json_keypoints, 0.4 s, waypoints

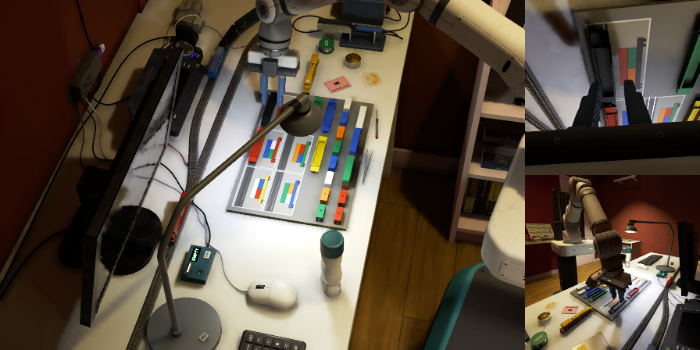R 723 -86 49, -7 29 -95, -98 -21 0, 26. Base. Camera 68 1209 1421, 31 -59 -75, -90 -43 -4
{"arm": {"points": [730.6, -120.9, 163.0, 744.9, -80.8, 48.5, 700.5, -90.4, 48.6]}, "base": [0.0, 0.0, 0.000]}

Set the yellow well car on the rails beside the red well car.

{"arm": {"points": [585.8, -23.0, 163.1, 605.1, -3.4, 44.1, 560.6, -13.0, 44.0]}}
